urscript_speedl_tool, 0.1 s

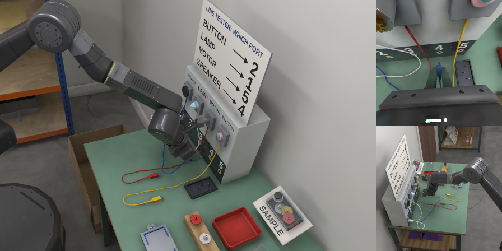R 124 802 724, 51 82 26, 45 0 -89, 12. Base. Camera 1635, 9 67 73, 99 -13 0

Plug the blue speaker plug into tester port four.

speedl(in_tool([0.026, 0.006, 0.073, 0.00, 0.00, 0.00]), a=5)
rq_move(255)
set_base([0.000, 0.000, 0.00])
